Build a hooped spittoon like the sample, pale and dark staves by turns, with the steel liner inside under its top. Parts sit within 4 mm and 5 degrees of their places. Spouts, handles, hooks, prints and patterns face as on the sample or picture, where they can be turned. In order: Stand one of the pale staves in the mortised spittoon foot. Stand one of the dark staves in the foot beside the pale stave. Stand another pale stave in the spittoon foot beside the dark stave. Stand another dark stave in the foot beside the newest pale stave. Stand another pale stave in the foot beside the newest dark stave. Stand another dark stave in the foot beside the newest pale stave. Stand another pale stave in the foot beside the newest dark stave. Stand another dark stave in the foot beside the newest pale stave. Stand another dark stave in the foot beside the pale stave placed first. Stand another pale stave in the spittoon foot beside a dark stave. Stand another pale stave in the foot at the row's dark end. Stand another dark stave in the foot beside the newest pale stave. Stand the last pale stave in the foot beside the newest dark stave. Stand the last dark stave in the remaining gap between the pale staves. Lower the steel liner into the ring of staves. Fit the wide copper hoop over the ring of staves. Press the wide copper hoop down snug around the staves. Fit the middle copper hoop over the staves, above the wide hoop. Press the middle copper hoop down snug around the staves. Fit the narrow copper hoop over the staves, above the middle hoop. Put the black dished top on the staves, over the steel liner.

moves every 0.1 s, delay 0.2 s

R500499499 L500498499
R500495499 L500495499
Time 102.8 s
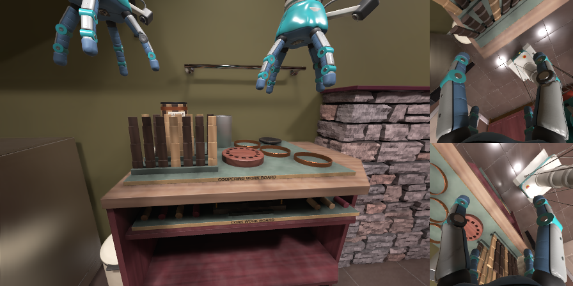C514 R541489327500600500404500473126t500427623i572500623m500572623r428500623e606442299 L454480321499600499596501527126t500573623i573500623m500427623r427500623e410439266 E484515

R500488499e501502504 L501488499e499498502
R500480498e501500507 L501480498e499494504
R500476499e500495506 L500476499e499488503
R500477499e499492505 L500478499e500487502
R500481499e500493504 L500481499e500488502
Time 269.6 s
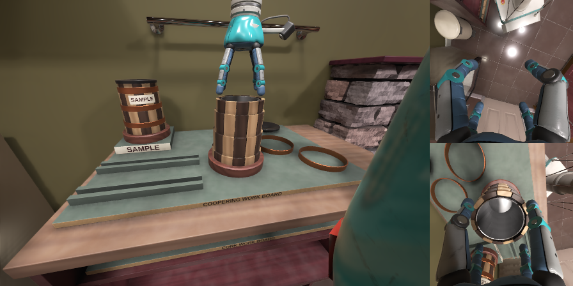C525 R517505344499600500420499440126t500411614i586500617m500585617r415500617e589448337 L396492203500600500596500471102t500558623i558500623m500442623r442500623e395447131 E454526

hold
Rt500499499i500500499m500501499r495500495
R501496500500499500500t500510508i490500509m500490509r506500505
R502493502500496500500t500512510i490500509m500488510r510500508
R505493506500489500500t500512509i494500504m500488509r513500510
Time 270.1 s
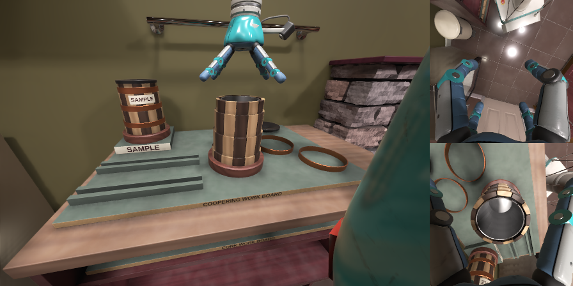C525 R517505344499600500421499439126t500398603i599500606m500601604r399500603e589447337 L396492203500600500596500471102t500558623i558500623m500442623r442500623e395447131 E454526

R509496511500481500500t500509507i500500499m500489508r513500509
R514500517500471500500t500507505i502500497m500496503r505500503
R517502522500463500500i505500495m500497502r503500502
R518503524500460500500t500503502i513500487m500496502r503500501
R518504525500459500500t500508505i506500495m500486507r512500507
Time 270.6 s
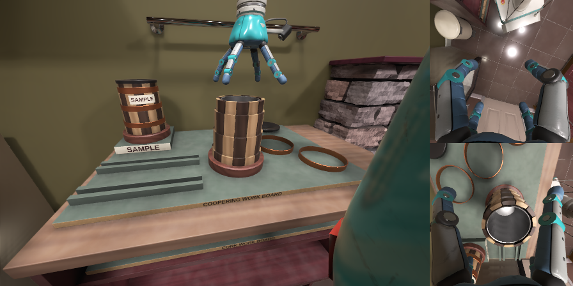C525 R522504351499600499453499412126t500413614i590500614m500587614r413500614e592448335 L396492203500600500596500471102t500558623i558500623m500442623r442500623e395447131 E454526

R515507525501460500500t500502502i509500492m500498502r502500502
R512510526501461501500i497500501m500501499
R504518528500463501500i495500503
R496527530500465500500t500499499i496500502
R489535535501464500500i500500498e475512517
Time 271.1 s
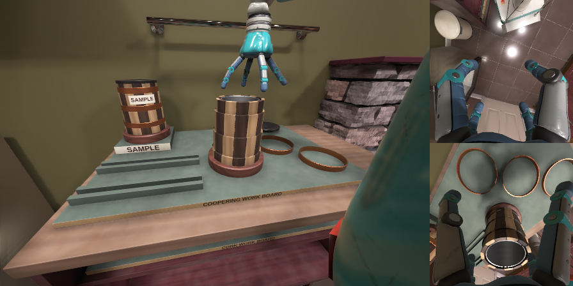C525 R529509366499600499523499403126t500416617i593500611m500583617r417500617e594450335 L396492203500600500596500471102t500558623i558500623m500442623r442500623e395447131 E454526

R487539539501461500500m500501500
R490539539501459500500i499500499
R495538537501458501500i497500501r501500500
R500534531501458501500t500508504i493500505m500488506r513500506
R504531523501458501500t500500501i496500502m500499500r500500499
